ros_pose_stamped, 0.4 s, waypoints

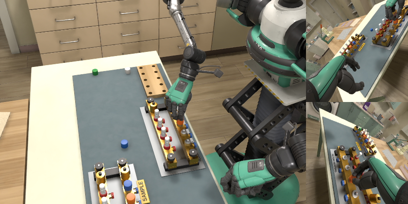R 420 30 104, 1 0 -100, 79 62 1, 3, tips 14 37 125, 23 54 125, 6 55 125, -10 40 66, -22 39 60. L 415 418 171, 0 -1 -100, -85 53 0, 42, tips 15 -18 124, 24 -75 126, 6 -75 125, -9 -40 66, -21 -39 60. Base. Camera 821 857 945, -26 -72 -65, -94 34 0
right_pose: {position: {x: 0.4204, y: 0.0299, z: 0.1039}, orientation: {x: 0.438, y: 0.899, z: 0.004, w: 0.005}}
right_gripper: {position: 0.0032}
right_thumb: {thumb_x: 0.0145, thumb_y: 0.0366, thumb_z: 0.1248}
right_index: {index_x: 0.0231, index_y: 0.0541, index_z: 0.1252}
right_middle: {middle_x: 0.0064, middle_y: 0.0554, middle_z: 0.1248}
right_ring: {ring_x: -0.0098, ring_y: 0.0404, ring_z: 0.0660}
right_little: {little_x: -0.0216, little_y: 0.0392, little_z: 0.0595}
left_pose: {position: {x: 0.4149, y: 0.4183, z: 0.1711}, orientation: {x: 0.487, y: -0.873, z: 0.003, w: 0.001}}
left_gripper: {position: 0.0418}
left_thumb: {thumb_x: 0.0153, thumb_y: -0.0181, thumb_z: 0.1244}
left_index: {index_x: 0.0240, index_y: -0.0749, index_z: 0.1255}
left_middle: {middle_x: 0.0063, middle_y: -0.0749, middle_z: 0.1249}
left_ring: {ring_x: -0.0095, ring_y: -0.0400, ring_z: 0.0656}
left_little: {little_x: -0.0209, little_y: -0.0393, little_z: 0.0597}
base: {forward: 0.0000, left: 0.0000, turn_left: 0.000}

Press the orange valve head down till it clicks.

right_pose: {position: {x: 0.4206, y: 0.0287, z: 0.0967}, orientation: {x: 0.439, y: 0.899, z: -0.002, w: 0.002}}
right_gripper: {position: 0.0036}
right_thumb: {thumb_x: 0.0154, thumb_y: 0.0380, thumb_z: 0.1246}
right_index: {index_x: 0.0241, index_y: 0.0571, index_z: 0.1251}
right_middle: {middle_x: 0.0064, middle_y: 0.0556, middle_z: 0.1257}
right_ring: {ring_x: -0.0098, ring_y: 0.0404, ring_z: 0.0654}
right_little: {little_x: -0.0211, little_y: 0.0392, little_z: 0.0600}
left_pose: {position: {x: 0.4176, y: 0.4180, z: 0.1708}, orientation: {x: 0.487, y: -0.873, z: 0.003, w: 0.002}}
left_gripper: {position: 0.0407}
left_thumb: {thumb_x: 0.0151, thumb_y: -0.0182, thumb_z: 0.1244}
left_index: {index_x: 0.0234, index_y: -0.0742, index_z: 0.1255}
left_middle: {middle_x: 0.0064, middle_y: -0.0751, middle_z: 0.1249}
left_ring: {ring_x: -0.0095, ring_y: -0.0401, ring_z: 0.0657}
left_little: {little_x: -0.0208, little_y: -0.0393, little_z: 0.0597}
base: {forward: 0.0000, left: 0.0002, turn_left: 0.000}
